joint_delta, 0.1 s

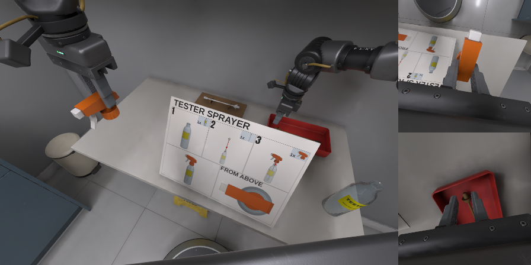R joints 102 41 -120 80 -66 13 -104, 592 -392 76, 4 3 -100, 81 -59 1, 26. L joints 142 24 -110 115 -71 44 146, 423 165 366, 0 0 -100, 56 83 0, 23. Torso joints 760. Base. Camera 126 -8 591, 63 -6 -77, -10 -100 0

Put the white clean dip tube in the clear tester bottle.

R498476550485462477722503 L500500499499500500499490 B500500500
